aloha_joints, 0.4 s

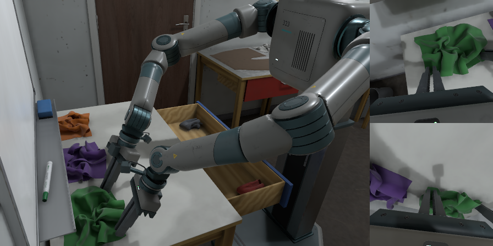R joints 74 13 -106 66 -126 47 -118, 802 -39 798, 49 10 -86, -20 98 0, 9. L joints 78 22 -115 72 56 -40 65, 802 149 798, 50 -8 -86, -15 -99 1, 10. Torso joints 777. Base. Camera 911 714 1469, -40 -77 -49, -90 44 5
[1.369, 0.393, -2.004, 1.253, 0.972, -0.706, 1.142, 0.08, 1.288, 0.222, -1.851, 1.145, -2.207, 0.823, -2.064, 0.07, 0.777, 0.000, 0.000, 0.000]

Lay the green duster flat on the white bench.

[1.368, 0.385, -2.008, 1.238, 0.992, -0.709, 1.124, 0.05, 1.283, 0.218, -1.852, 1.136, -2.205, 0.818, -2.069, 0.06, 0.777, 0.000, 0.000, 0.000]
